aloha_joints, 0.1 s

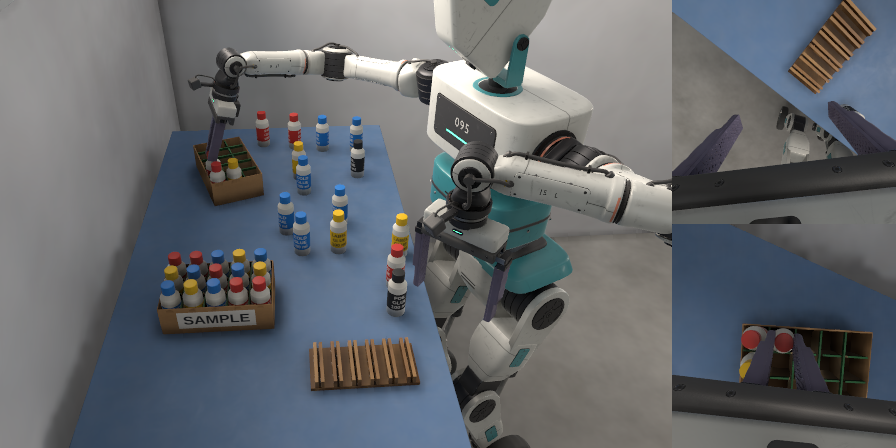R joints 77 66 -65 73 -103 83 12, 564 -522 123, 30 -4 -95, -13 -99 0, 26. L joints 143 64 -125 119 115 -92 74, 361 300 214, 0 0 -100, 42 -91 0, 128. Torso joints 365. Base. Camera 872 880 919, -35 -72 -60, -90 44 0
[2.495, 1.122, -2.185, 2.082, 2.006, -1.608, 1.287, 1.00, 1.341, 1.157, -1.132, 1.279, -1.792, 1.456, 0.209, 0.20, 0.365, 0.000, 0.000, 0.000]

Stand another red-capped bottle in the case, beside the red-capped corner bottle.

[2.495, 1.122, -2.185, 2.083, 2.006, -1.608, 1.287, 1.00, 1.322, 1.163, -1.135, 1.287, -1.791, 1.435, 0.214, 0.32, 0.365, 0.000, 0.000, 0.000]
